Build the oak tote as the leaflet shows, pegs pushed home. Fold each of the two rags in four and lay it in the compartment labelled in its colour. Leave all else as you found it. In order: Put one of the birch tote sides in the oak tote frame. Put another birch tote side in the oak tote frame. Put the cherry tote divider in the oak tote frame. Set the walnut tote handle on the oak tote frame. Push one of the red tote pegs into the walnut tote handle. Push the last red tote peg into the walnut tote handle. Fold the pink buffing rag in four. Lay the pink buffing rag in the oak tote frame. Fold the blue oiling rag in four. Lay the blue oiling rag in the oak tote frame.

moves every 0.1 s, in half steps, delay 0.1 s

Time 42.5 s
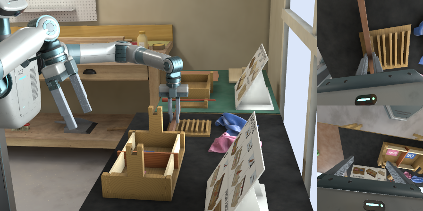C518 R441606547530595496514500599128e366578495 L512676726500600500599500486017e450604785

L496420498
L497380495
L495352491
L495328487e513422483
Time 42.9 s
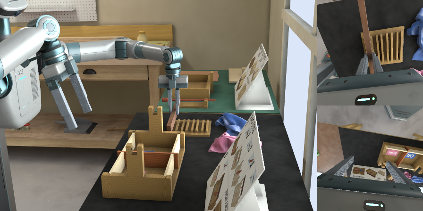C518 R441606547530595496514500599128e366578495 L511660725500600500599500486017e450597785

L492322482e515416478
L490332467501500497500e519420468
L484354447500500496500e520432463
L474392414e531446445
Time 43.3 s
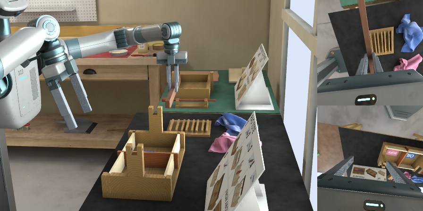C518 R441606547530595496514500599128e366578495 L510633720502600500599498486017e452584781

L466428384499502494500e537460435
L460462353498502492500e543474422
L454482335500502491500e549484408
L451492325497502490500e551484392
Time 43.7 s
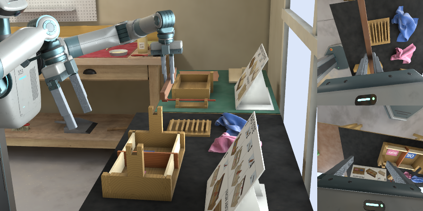C518 R441606547530595496514500599128e366578495 L505624699506600500599494485017e459578770

L449496322497502490500e550484382
L451498321497500490500e547484372
L449498322497500490500e542484363
L449498322497502490500e537486355
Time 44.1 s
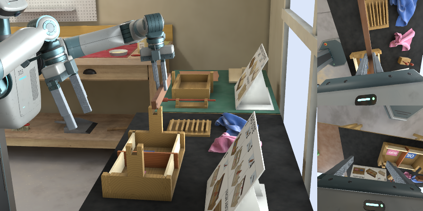C518 R441606547530595496514500599128e366578495 L497624669511599499598489485017e467575750

L449498322497502490500e528486348
L450498324497502490500e520486341
L451498325497502490500e510486340
L454504340497502490500e501490349
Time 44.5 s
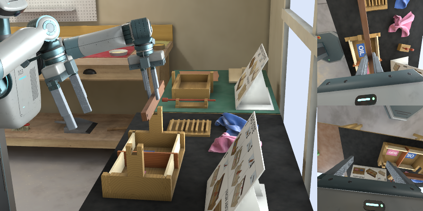C518 R441606547530595496514500599128e366578496 L490624640516599498597484484017e471573725

L460512362498502492500e495496367
L469524398
L480530433497500495500
L487528466
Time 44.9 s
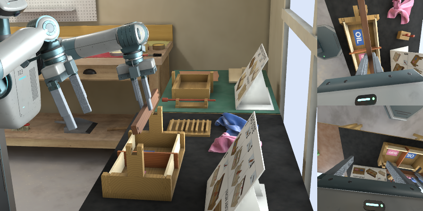C518 R441606546530595496514500599128e366577496 L484627620520598498597480484017e470573706

L493520488
L497510499
L497504502
hold
